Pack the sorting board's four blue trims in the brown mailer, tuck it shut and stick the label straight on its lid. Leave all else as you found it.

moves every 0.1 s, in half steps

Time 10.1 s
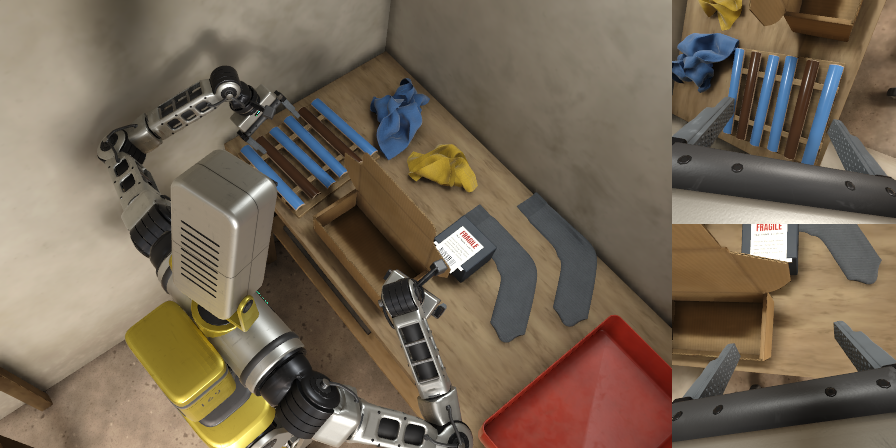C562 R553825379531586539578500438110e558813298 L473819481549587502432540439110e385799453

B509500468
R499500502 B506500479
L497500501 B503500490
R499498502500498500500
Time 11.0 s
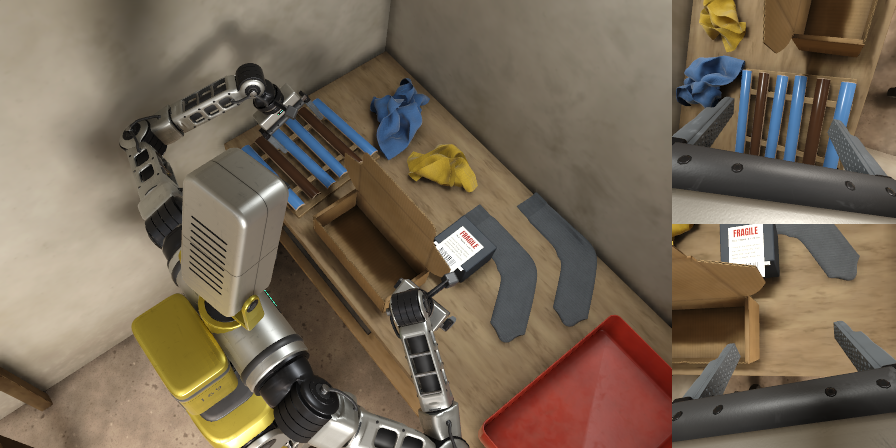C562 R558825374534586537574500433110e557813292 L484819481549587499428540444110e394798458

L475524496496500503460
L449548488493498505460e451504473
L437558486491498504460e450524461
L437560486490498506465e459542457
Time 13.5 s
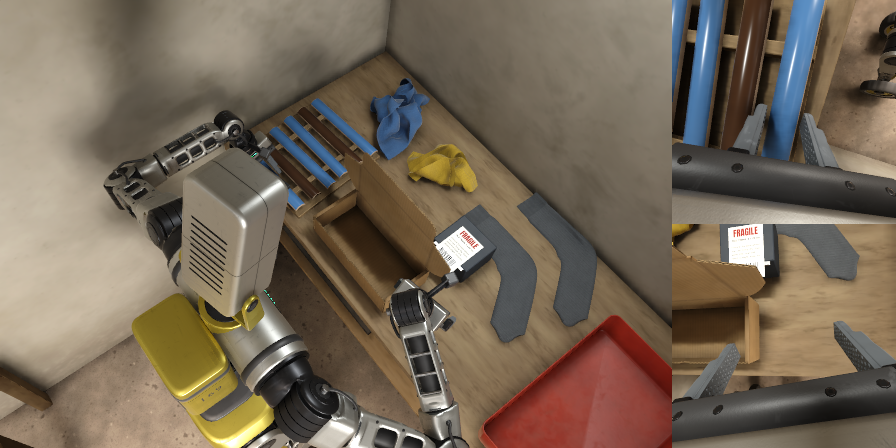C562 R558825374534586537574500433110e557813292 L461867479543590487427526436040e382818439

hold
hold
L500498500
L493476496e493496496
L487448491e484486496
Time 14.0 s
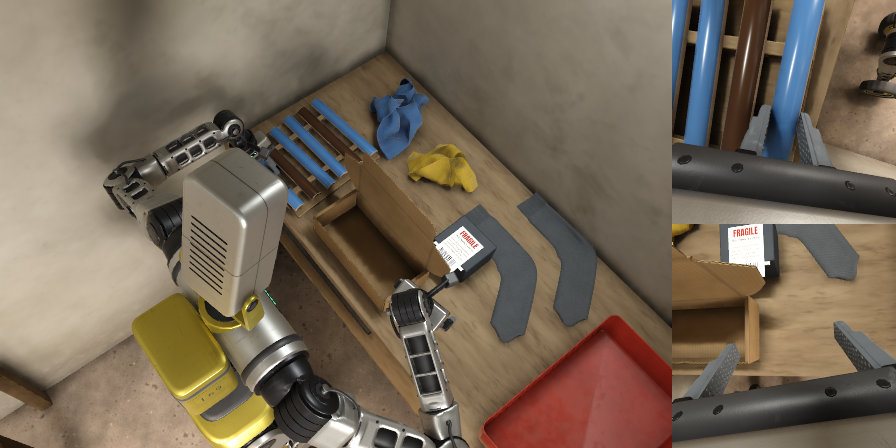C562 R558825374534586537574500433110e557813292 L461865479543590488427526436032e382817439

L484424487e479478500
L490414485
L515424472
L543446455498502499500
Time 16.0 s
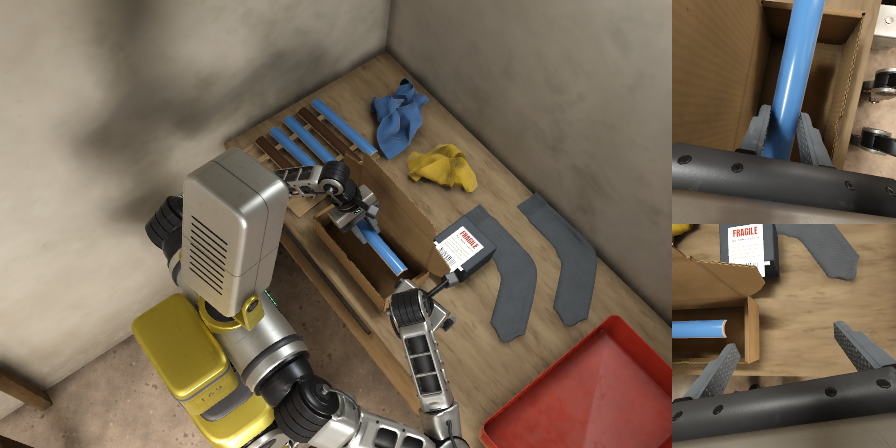C562 R558825374534586537574500433110e557813292 L527846424541589479423522441032e440829444

L500498500498500499500
hold
L500504500
L506538506
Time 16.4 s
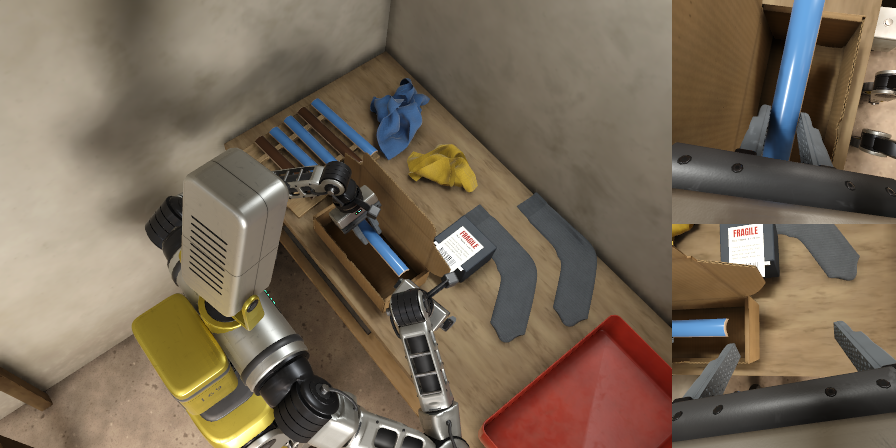C562 R558825374534586537574500433110e557813292 L527846424542588479423522441032e440830444

L514576512
L516596516
L516594513
L511572508e494518481
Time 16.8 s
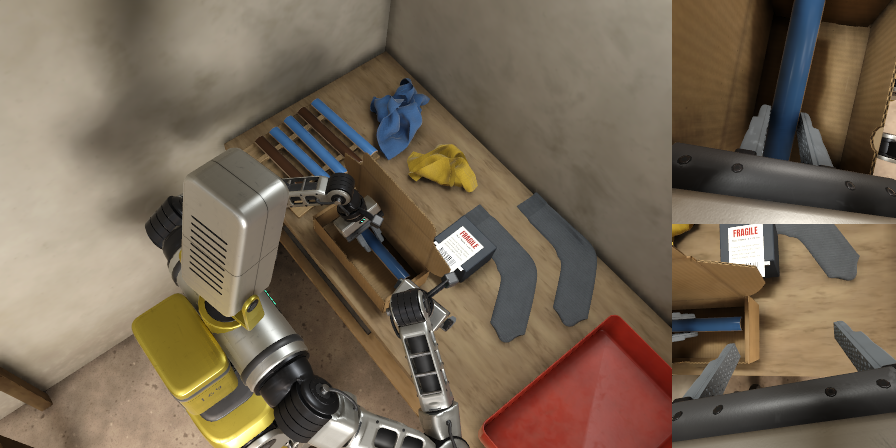C562 R558825374534586537574500433110e557813292 L531864427541588479423522441032e438833441

L508542507e497512485
L503518504
hold
L500500500
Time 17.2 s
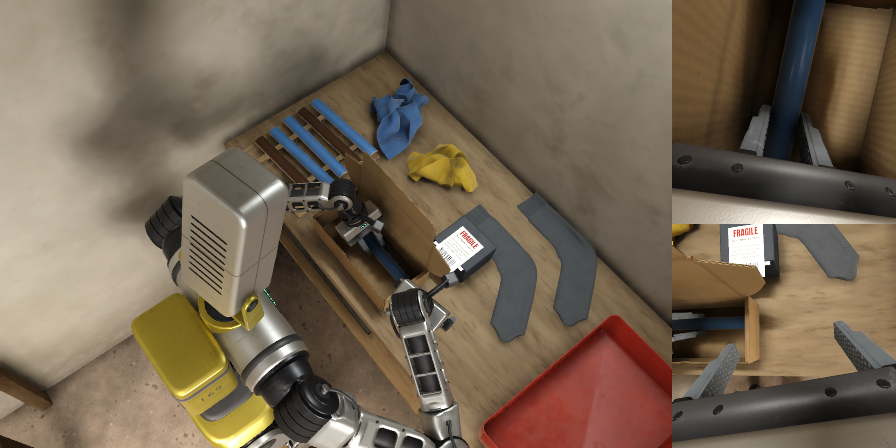C562 R558825374534586537574500433110e557813292 L532870427542588479423523441032e438834439

hold
L500500500500500500510
L500500500500500500509
L496500500
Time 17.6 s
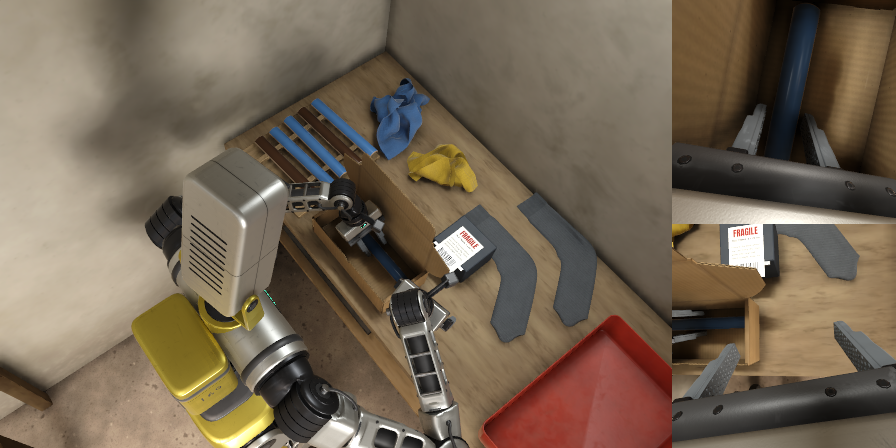C562 R558825374534586537574500433110e557813292 L532870427542588479423522441041e438834439

L482466508
L464426519
L452404529
L447410535500498500500
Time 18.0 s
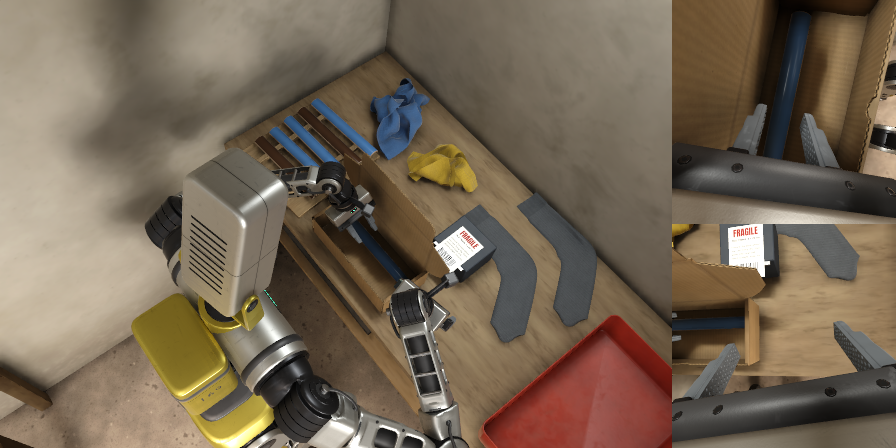C562 R558825374534586537574500433110e557813292 L524855432542588479423523441041e433831445

L441438554502498501500e453474531
L434468575502496501500e438476525
L430488587502494501500e426474523
L431496590504494500500e423470520
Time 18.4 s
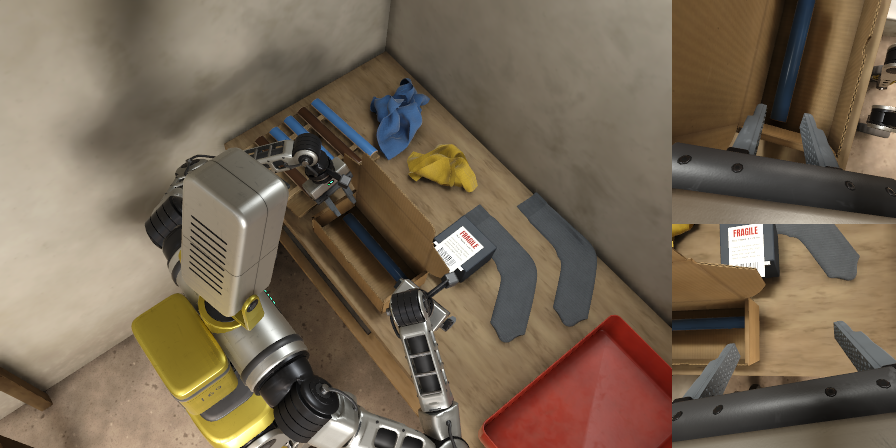C562 R558825374534586537574500433110e557813292 L509848448543589482425524438041e421825450

L431498590504494500500e428468515
L431498590502494501500e432468511
L430498591502494501500e436466508
L431498590504494500500e442464507
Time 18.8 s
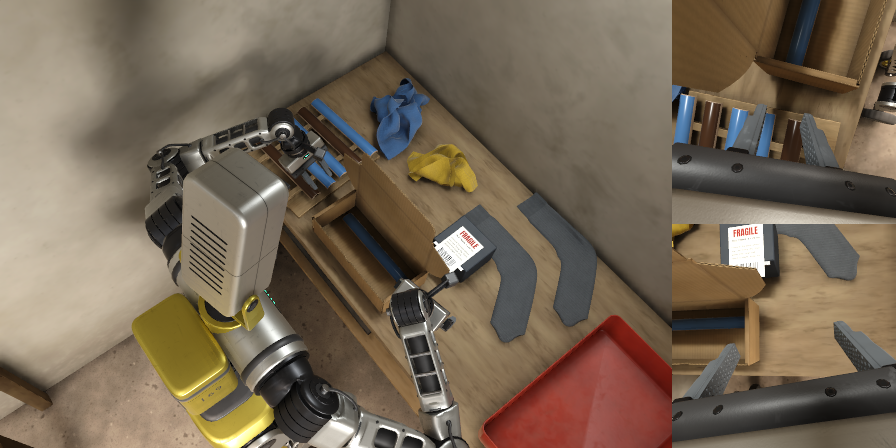C562 R558825374534586537574500433110e557813292 L494847467543589486428525435041e406818453

L432496591504494500500e450464504
L434494592e461466504
L436490593502498501500e474468506
L442488589e486474508
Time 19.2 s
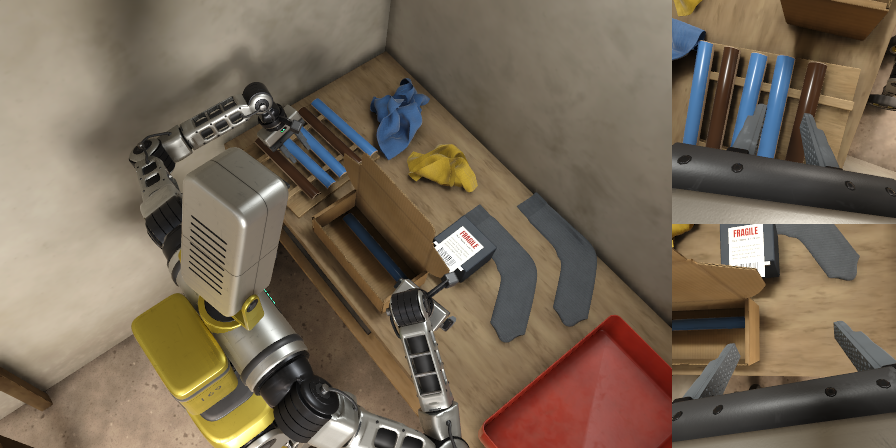C562 R558825374534586537574500433110e557813292 L480846486543589489429526434041e397811454

L463490560
hold
L499500502
hold
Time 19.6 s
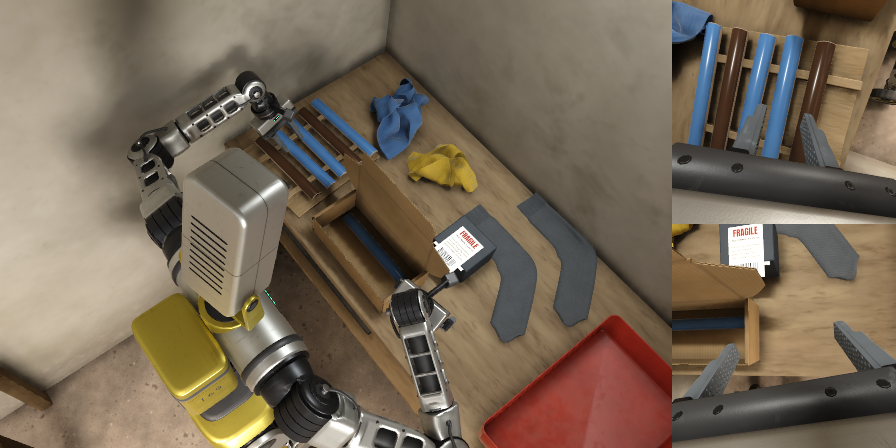C562 R558825373534586537574500433110e557813292 L477845492543589489429526434041e396809455

hold
hold
L507538508
L513576518
L515594522
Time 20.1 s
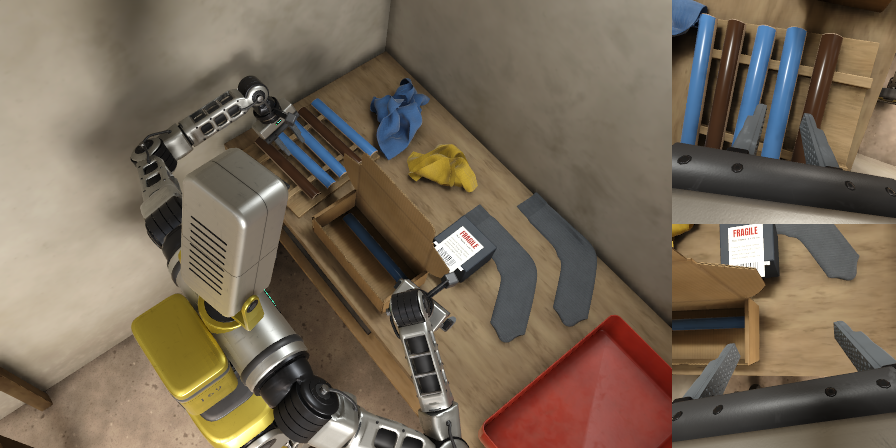C562 R558825373534586537574500433110e557813292 L478853493543590489429526434041e399812454

L515584519
L513562509
L512540502
L507518499
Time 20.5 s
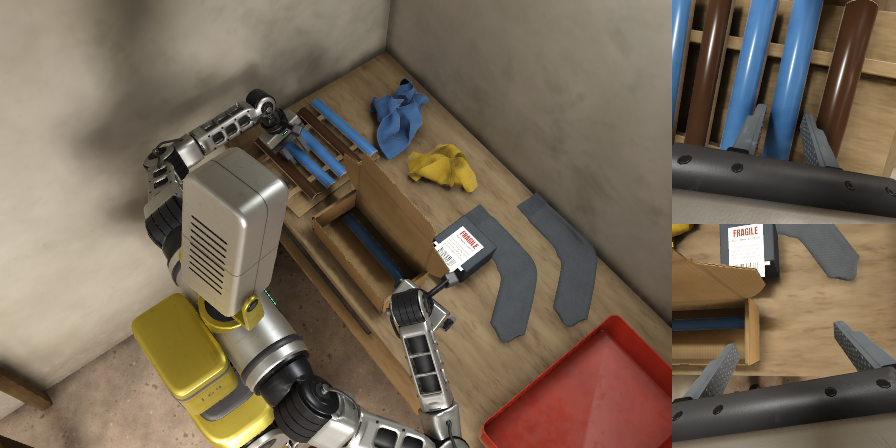C562 R558825374534586537574500433110e557813292 L481867496543589489429526434041e404817453

hold
L500500500
hold
L500500500500498500460
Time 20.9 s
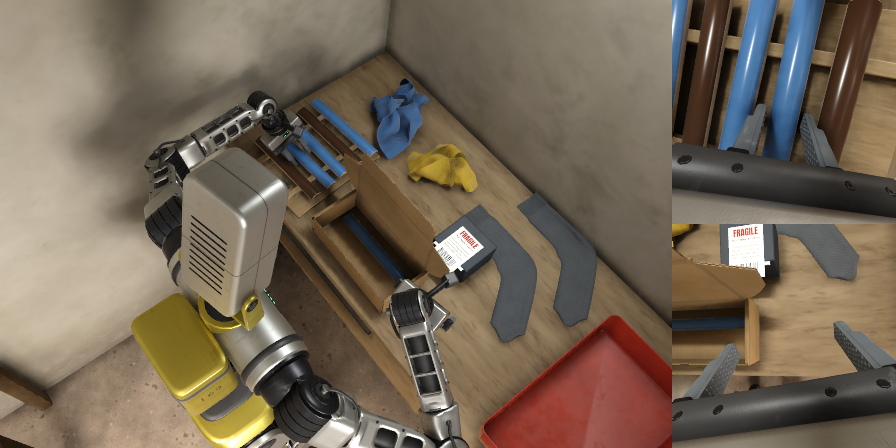C562 R558825374534586537574500433110e557813292 L481867496543590489429526434039e404817453

hold
L500500500500500500500
hold
L500496500
L494474494
L485446490e476484503
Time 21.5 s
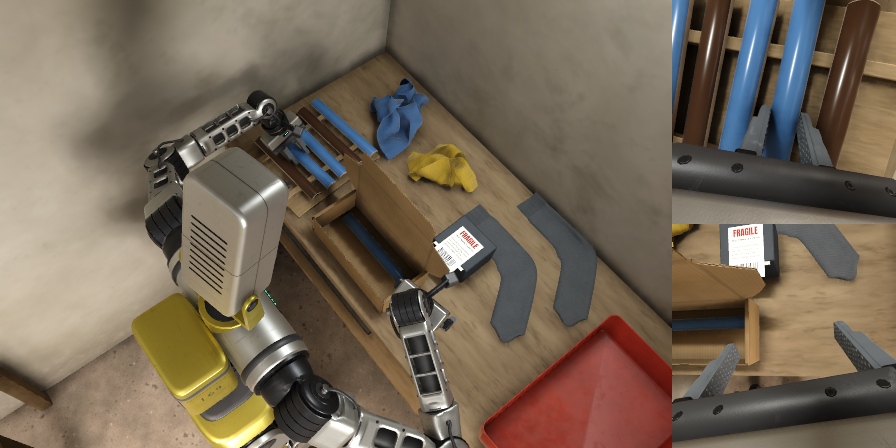C562 R558825374534587537574500433110e557813292 L481865495543590489430526434032e403816453

L479424484
L480418478
L499426461
L521444441497502501500
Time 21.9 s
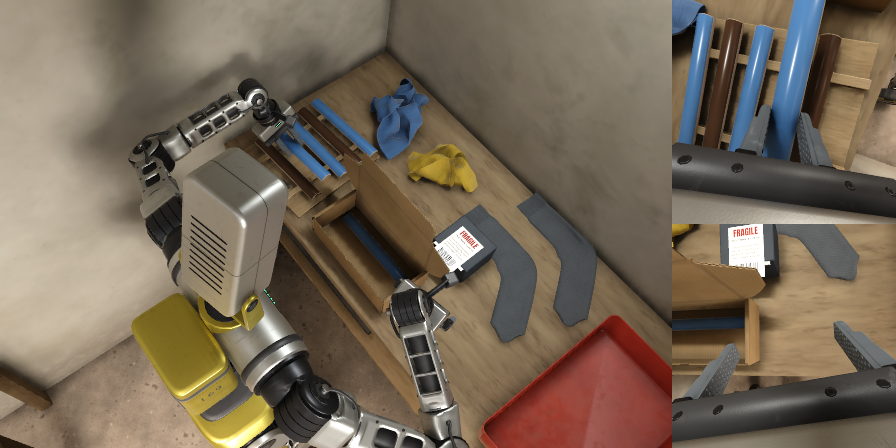C562 R558825374534586537574500433110e557813292 L478849490543590490430526434032e396810454

L543470425497504501500
L557490422498504499500
L563502418498504499500e536532497
L563502418498504499500e546536495
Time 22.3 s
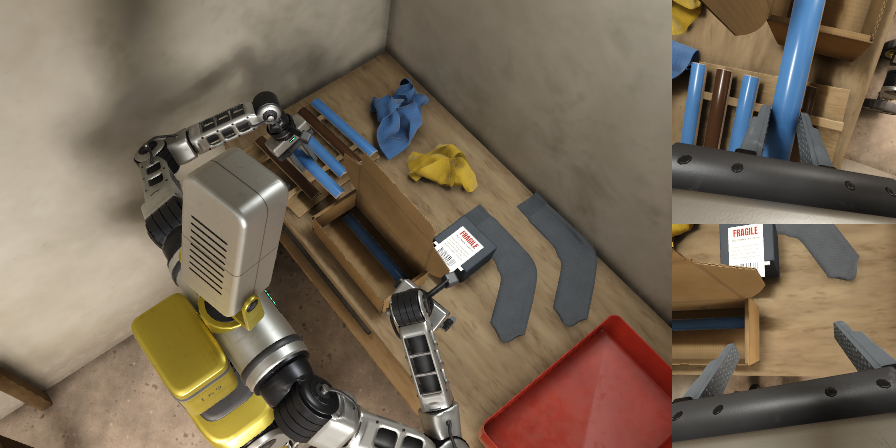C562 R558825374534586537574500433110e557813292 L489846474542590487428525435032e400813454

L563500418498504499500
L563500418498504499500
L563500418497504501500
L563500418497504501500
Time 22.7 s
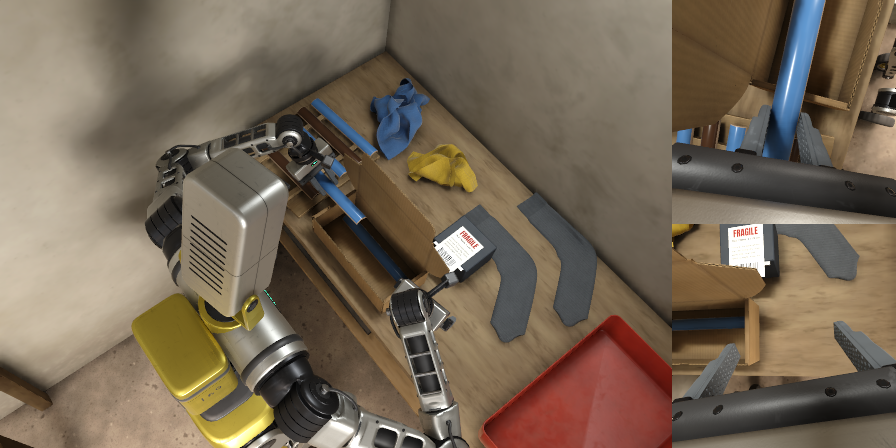C562 R558825374534586537574500433110e557813292 L502846456542590485426524437032e412820453

L562500420498504499500
L560500419498504499500e570530481
L561500417498504499500
L563500418498504499500
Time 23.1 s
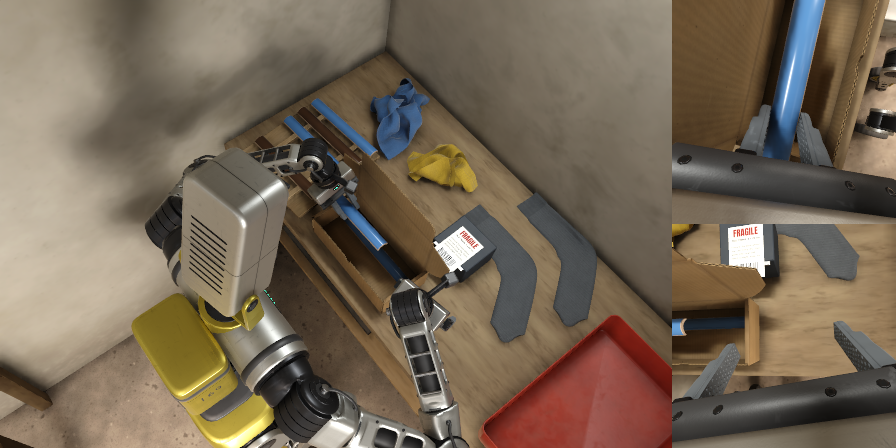C562 R558825374534586537574500433110e557813292 L516846439541589483424523439032e427826450

L562500420498504499500
L557500424497504501500
L536500451
hold
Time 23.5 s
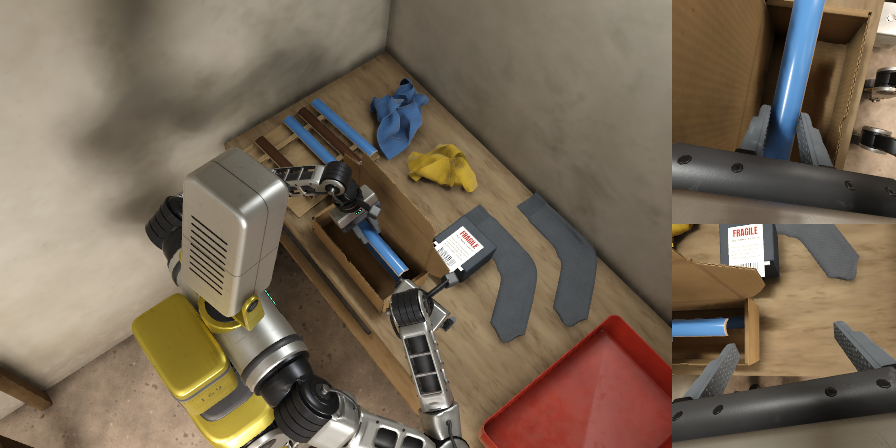C562 R558825373534586537574500433110e557813292 L527846424540589481423522441032e441828446

L500498500499500497500
hold
hold
L506540506e493514487
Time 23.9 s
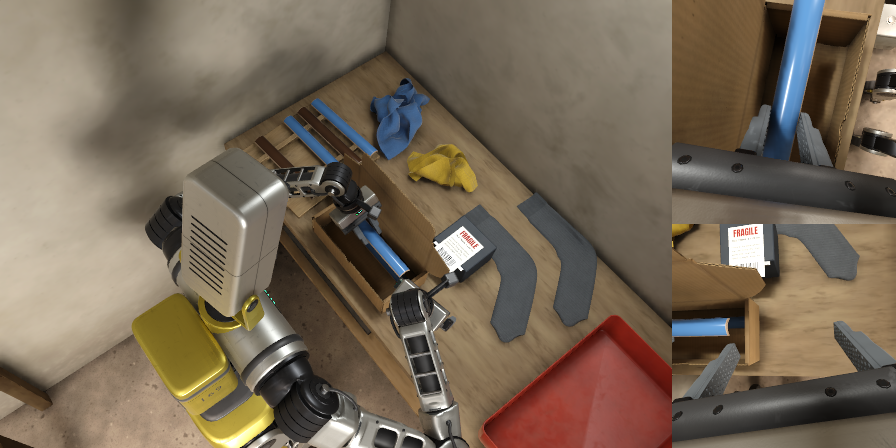C562 R558825374534586537574500433110e557813292 L528846424541589480423523440032e440828446

L512580511e486524479
L515598510
L515588510
L511564508
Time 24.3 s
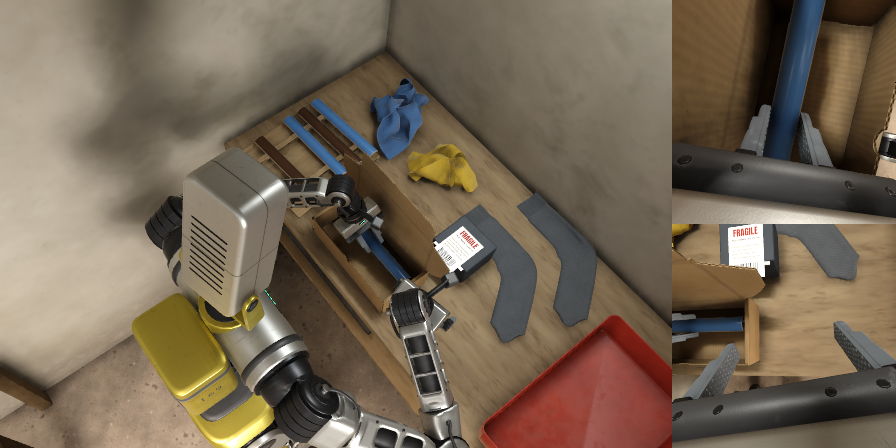C562 R558825374534586537574500433110e557813292 L530864426541589480423522441032e438833441

L506536506
L501516503
hold
hold
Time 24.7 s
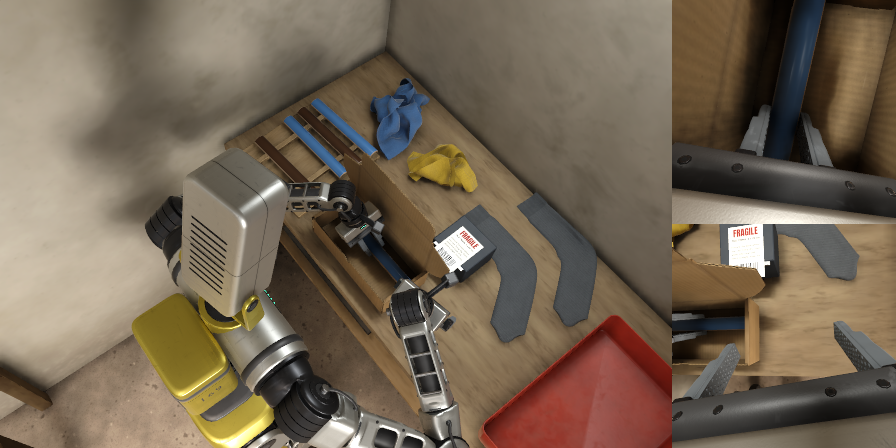C562 R558825374534586537574500433110e557813292 L531869427541589480423523441032e438833441

L500498500
hold
hold
hold
L502498501
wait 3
L500500500500500500510
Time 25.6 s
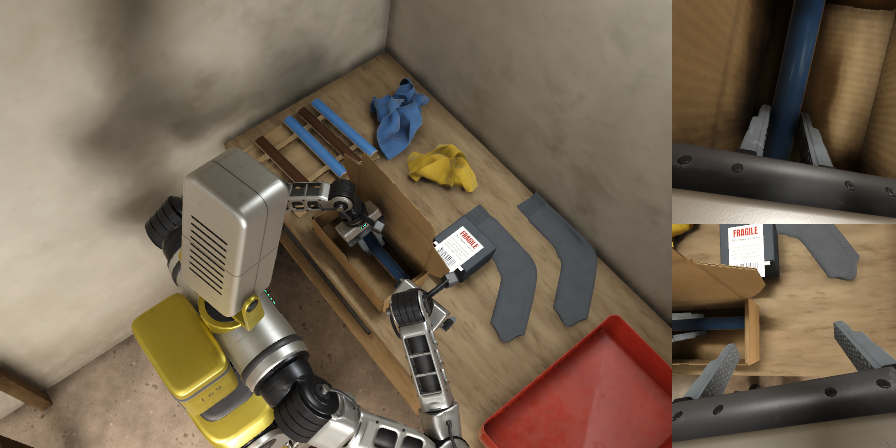C562 R558825374534586537574500433110e557813292 L531869427541589480423523440032e438833441

L500500500500500500509
hold
hold
L491478504
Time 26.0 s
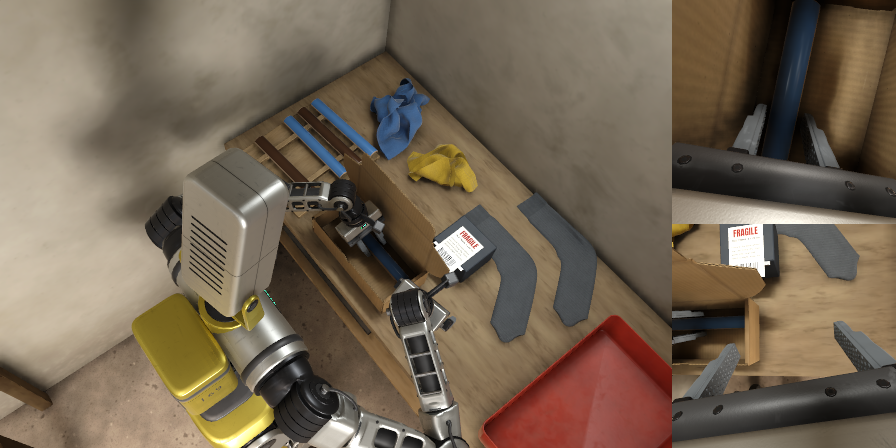C562 R558825374534586537574500433110e557813292 L531869427541589480423523440041e438833441

L473440512
L458414523e477478529
L452410529
L447430542
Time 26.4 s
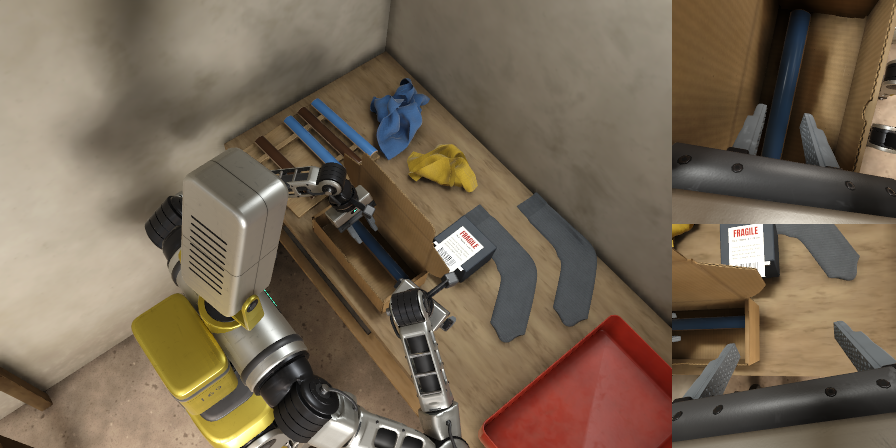C562 R558825374534586537574500433110e557813292 L525856430542589481423523440041e433829446

L439460565502498501500
L434484580502496501500
L432494583502496501500e429476518
L433496584
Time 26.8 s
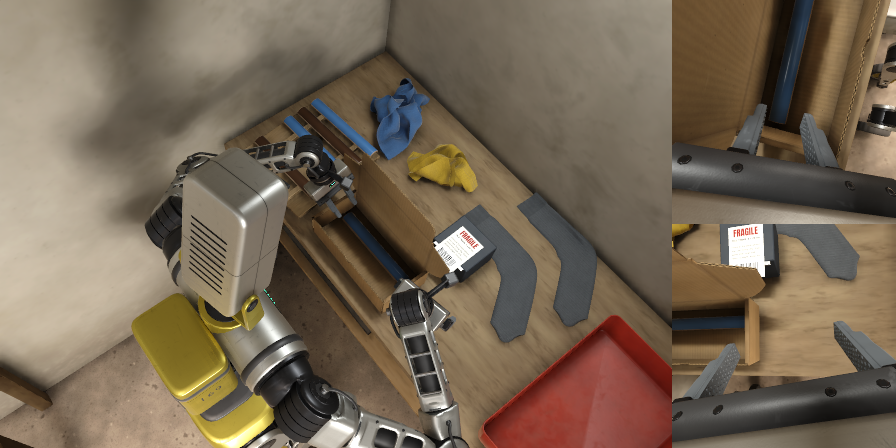C562 R558825374534586537574500433110e557813292 L512848444542589482424524439041e419823452

L435498585503498499500
L435498585503496499500
L433498584503496499500
L436498588504496502500
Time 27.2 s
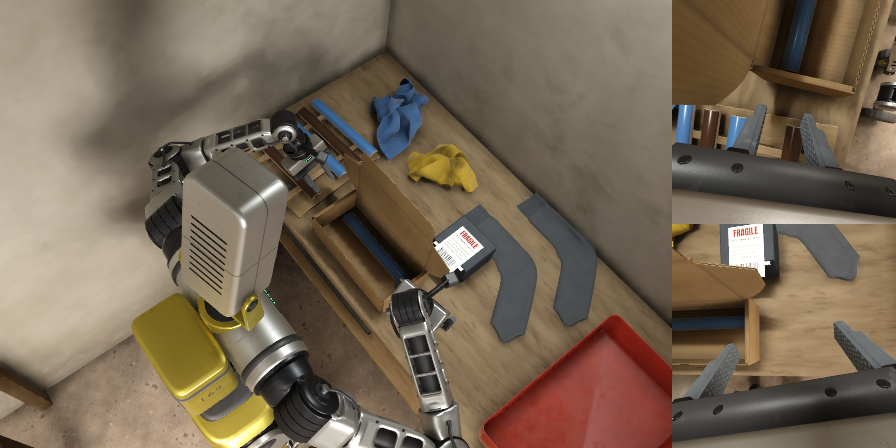C562 R558825374534586537574500433110e557813292 L496847465543589485426525438041e405816454

L442498589504496502500e464474503
L455496594
L470494600500498500500
L486490604
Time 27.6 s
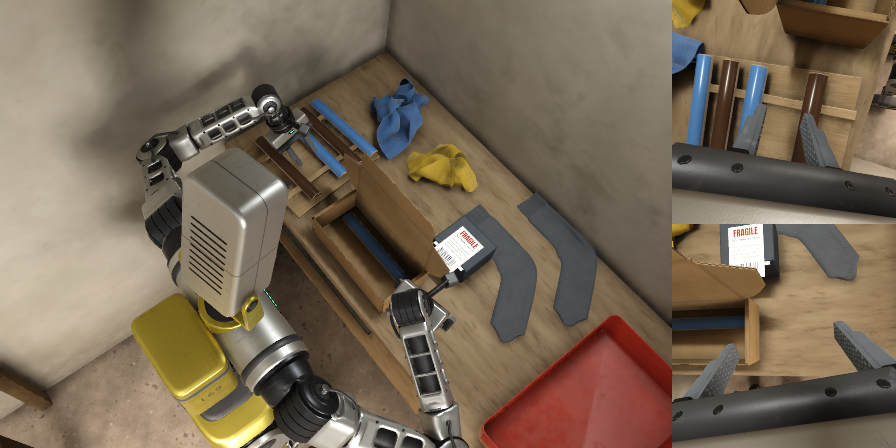C562 R558825374534586537574500433110e557813292 L485846485543589487427526437041e401811456

L500490605
L506492581
L506496540
hold
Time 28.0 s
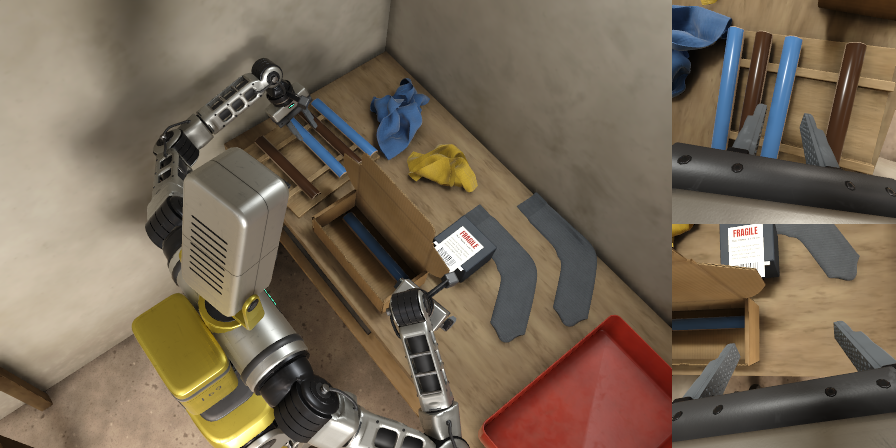C562 R558825374534586537574500433110e557813292 L485845501543589487427525436041e411809460

hold
hold
hold
hold
L500502500
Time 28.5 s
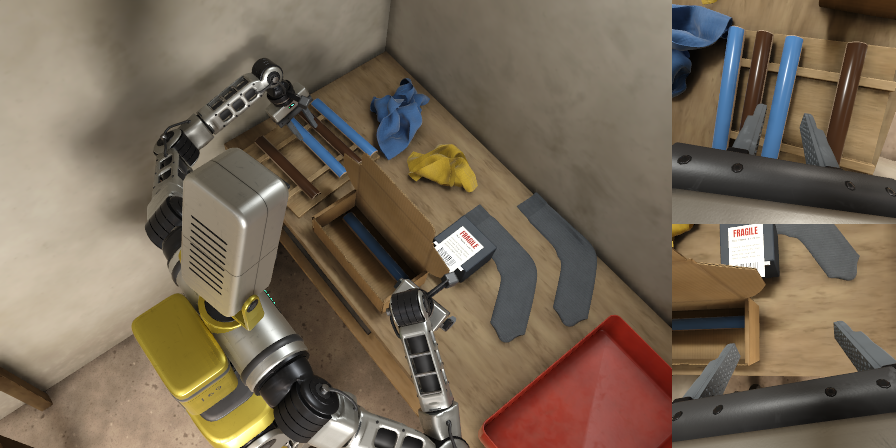C562 R558825374534586537574500433110e557813292 L486845501543590487427525436041e411809460

hold
hold
hold
L504540509
L511578517
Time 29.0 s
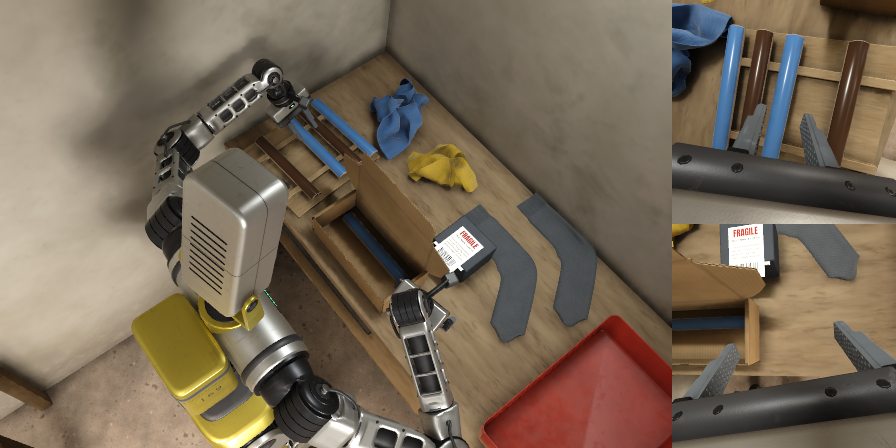C562 R558825373534586537574500433110e557813292 L486847502543590487427526436041e411810459

L516594520
L517582519
L513562509
L512538502
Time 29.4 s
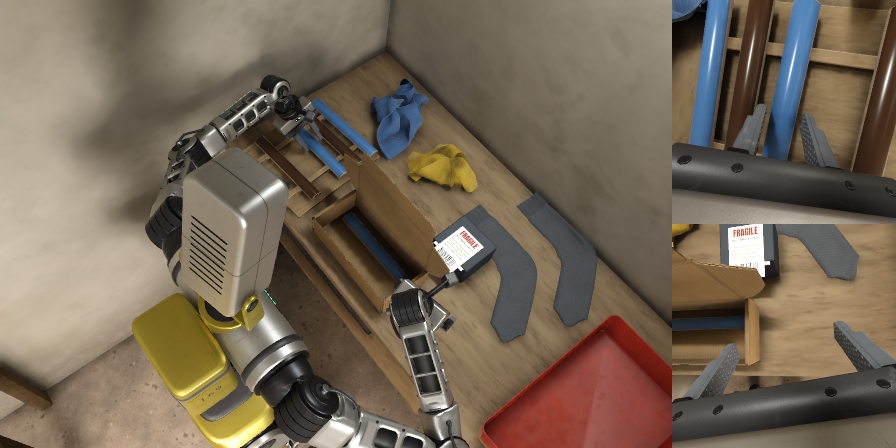C562 R558825374534586537574500433110e557813292 L489865505543590487427525436041e418814458

L507518499
hold
hold
L500500500502500501460
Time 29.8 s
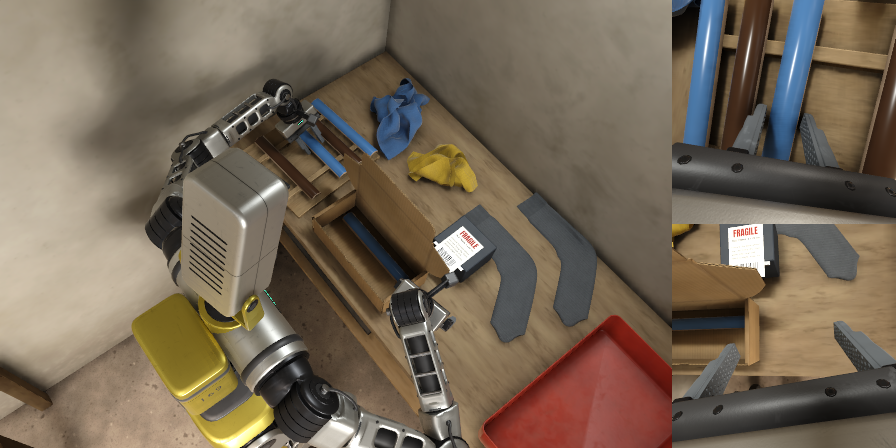C562 R558825374534586537574500433110e557813292 L490867505543590487427525436041e420815457

hold
L500500500500500500500
hold
L498496499
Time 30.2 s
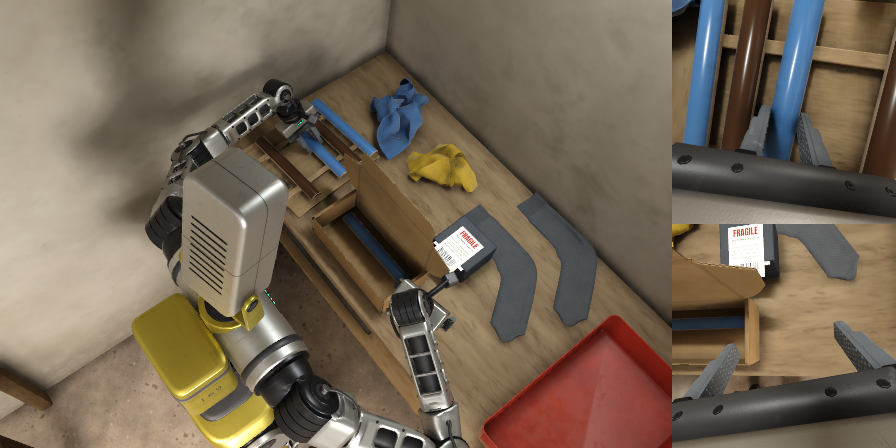C562 R558825374534586537574500433110e557813292 L490867505542590487427526437032e420815457

L491470495e483498498
L482442488
L468422476
L454420463
